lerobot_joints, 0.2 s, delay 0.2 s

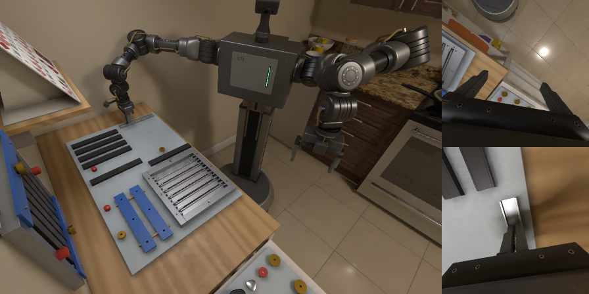R joints 106 81 -127 95 -69 1 -52, 371 -615 879, 0 0 -100, -42 -91 0, 4. L joints 133 38 -131 102 -72 30 147, 517 345 1119, 0 0 -100, 0 100 0, 110. Torso joints 758. Base. Camera 1106 262 1621, -69 -28 -66, -41 91 4
{"right_j1.pos": 106.2, "right_j2.pos": 81.3, "right_j3.pos": -127.0, "right_j4.pos": 94.8, "right_j5.pos": -69.2, "right_j6.pos": 0.6, "right_j7.pos": -52.3, "right_grip.pos": 4, "left_j1.pos": 133.0, "left_j2.pos": 38.0, "left_j3.pos": -130.7, "left_j4.pos": 102.1, "left_j5.pos": -72.1, "left_j6.pos": 29.5, "left_j7.pos": 146.7, "left_grip.pos": 100, "t1.pos": 758.3, "forward.pos": 0.0, "left.pos": 0.0, "turn_left.pos": 0.0}

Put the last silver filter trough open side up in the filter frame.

{"right_j1.pos": 108.1, "right_j2.pos": 82.1, "right_j3.pos": -125.7, "right_j4.pos": 95.8, "right_j5.pos": -72.3, "right_j6.pos": 0.6, "right_j7.pos": -52.1, "right_grip.pos": 8, "left_j1.pos": 133.0, "left_j2.pos": 38.1, "left_j3.pos": -130.7, "left_j4.pos": 102.2, "left_j5.pos": -72.1, "left_j6.pos": 29.5, "left_j7.pos": 146.7, "left_grip.pos": 100, "t1.pos": 758.3, "forward.pos": 0.2, "left.pos": 0.0, "turn_left.pos": 0.0}
